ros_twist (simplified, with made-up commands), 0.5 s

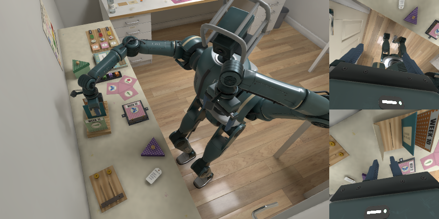R 599 -272 202, -1 1 -100, -31 -95 -1, 33. L 279 215 481, 0 0 -100, 0 -100 0, 110. Base. Camera 703 493 1114, -35 -50 -79, -83 55 2

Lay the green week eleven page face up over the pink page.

right_twist: {linear: {x: 0.052, y: -0.008, z: -0.014}, angular: {x: 0.00, y: -0.01, z: -0.01}}
right_gripper: {position: 0.033}
left_twist: {linear: {x: 0.000, y: 0.000, z: 0.000}, angular: {x: 0.00, y: 0.00, z: 0.00}}
left_gripper: {position: 0.110}
cmd_vel: {linear: {x: 0.000, y: 0.000}, angular: {z: 0.000}}
